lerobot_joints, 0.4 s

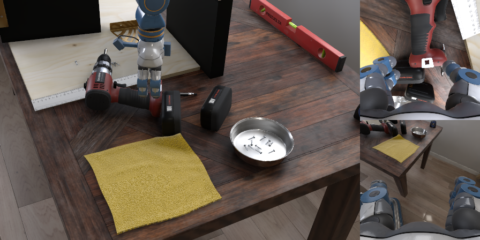R joints 2 20 -4 139 91 40 -77, 393 -34 947, 34 81 -49, 94 -33 10, 115, tips 0 -72 116, 15 70 117, -15 70 117. L joints 79 30 33 87 -32 55 -110, 306 604 866, 3 -3 -100, -27 96 -4, 80, tips 0 52 116, 15 -50 117, -15 -50 117. Torso joints 107. Camera 642 -267 1546, -21 72 -66, 95 32 4
{"right_j1.pos": 2.3, "right_j2.pos": 20.4, "right_j3.pos": -3.7, "right_j4.pos": 139.2, "right_j5.pos": 90.8, "right_j6.pos": 39.6, "right_j7.pos": -76.9, "right_grip.pos": 100, "right_thumb_x.pos": 0.0, "right_thumb_y.pos": -71.6, "right_thumb_z.pos": 115.8, "right_index_x.pos": 15.3, "right_index_y.pos": 70.4, "right_index_z.pos": 117.4, "right_middle_x.pos": -15.3, "right_middle_y.pos": 70.4, "right_middle_z.pos": 117.4, "left_j1.pos": 78.8, "left_j2.pos": 30.1, "left_j3.pos": 33.3, "left_j4.pos": 86.9, "left_j5.pos": -32.0, "left_j6.pos": 55.4, "left_j7.pos": -110.4, "left_grip.pos": 69, "left_thumb_x.pos": 0.0, "left_thumb_y.pos": 51.8, "left_thumb_z.pos": 115.7, "left_index_x.pos": 14.8, "left_index_y.pos": -50.5, "left_index_z.pos": 117.3, "left_middle_x.pos": -15.3, "left_middle_y.pos": -50.1, "left_middle_z.pos": 117.2, "t1.pos": 106.9}

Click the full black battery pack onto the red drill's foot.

{"right_j1.pos": 2.3, "right_j2.pos": 20.5, "right_j3.pos": -3.7, "right_j4.pos": 139.2, "right_j5.pos": 90.8, "right_j6.pos": 39.6, "right_j7.pos": -76.9, "right_grip.pos": 100, "right_thumb_x.pos": 0.0, "right_thumb_y.pos": -71.6, "right_thumb_z.pos": 115.8, "right_index_x.pos": 15.3, "right_index_y.pos": 70.4, "right_index_z.pos": 117.4, "right_middle_x.pos": -15.3, "right_middle_y.pos": 70.4, "right_middle_z.pos": 117.4, "left_j1.pos": 72.1, "left_j2.pos": 32.1, "left_j3.pos": 28.2, "left_j4.pos": 82.7, "left_j5.pos": -35.1, "left_j6.pos": 62.8, "left_j7.pos": -98.9, "left_grip.pos": 70, "left_thumb_x.pos": 0.0, "left_thumb_y.pos": 51.4, "left_thumb_z.pos": 115.7, "left_index_x.pos": 14.8, "left_index_y.pos": -50.9, "left_index_z.pos": 117.3, "left_middle_x.pos": -15.3, "left_middle_y.pos": -49.9, "left_middle_z.pos": 117.2, "t1.pos": 106.9}
